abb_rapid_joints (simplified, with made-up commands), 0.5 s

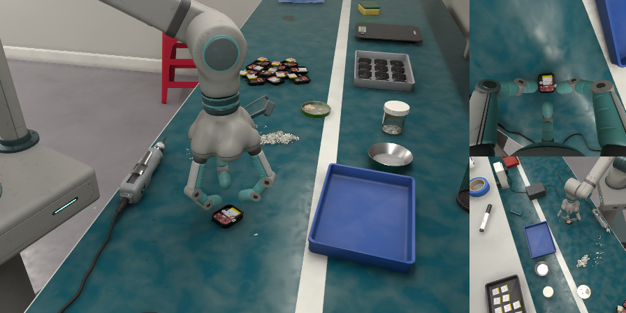R joints -46 -24 69 76 0 56 91, 402 300 53, 4 4 -100, 71 -70 0, 40, tips 0 -32 167, 25 14 165, -25 14 165. Camera 767 -227 554, -47 70 -54, 83 55 0
MoveAbsJ [-46.2,-23.9,68.7,75.8,-0.2,56.1,91.1], v10, fine, tool0;
g_MoveTo 40.0;
Set_thumb [0.0,-32.2,167.0];
Set_index [24.7,14.4,165.3];
Set_middle [-24.7,14.2,165.1];

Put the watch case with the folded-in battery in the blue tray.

MoveAbsJ [-46.3,-21.8,69.4,72.8,-0.3,59.5,89.1], v30, fine, tool0;
g_MoveTo 56.0;
Set_thumb [0.0,-38.1,167.9];
Set_index [32.9,18.8,167.8];
Set_middle [-33.0,18.7,167.7];
